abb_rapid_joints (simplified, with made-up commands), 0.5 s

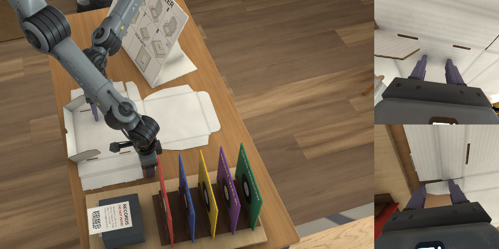R joints 30 -5 -13 28 -11 -62 -44, 498 -124 15, -8 4 -100, -91 40 9, 57. L joints 12 1 -82 67 3 -58 54, 247 -113 18, 24 -12 -96, 44 90 0, 46. Torso joints 714. Base. Camera 1112 -497 1181, -45 39 -80, 65 76 1
T_ROB_R: MoveAbsJ [30.1,-5.3,-13.0,27.6,-10.6,-61.7,-43.7], v10, fine, tool0;
T_ROB_R: g_MoveTo 56.9;
T_ROB_L: MoveAbsJ [11.6,1.4,-82.1,66.7,2.6,-58.0,54.1], v10, fine, tool0;
T_ROB_L: g_MoveTo 46.2;
Set_torso [713.7];
Set_base [0.0,0.0,0.0];

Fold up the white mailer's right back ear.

T_ROB_R: MoveAbsJ [24.3,-4.0,-9.6,37.1,-14.6,-63.0,-43.0], v80, fine, tool0;
T_ROB_R: g_MoveTo 56.4;
T_ROB_L: MoveAbsJ [11.5,0.8,-82.4,64.6,2.8,-56.2,54.2], v20, fine, tool0;
Set_torso [712.7];
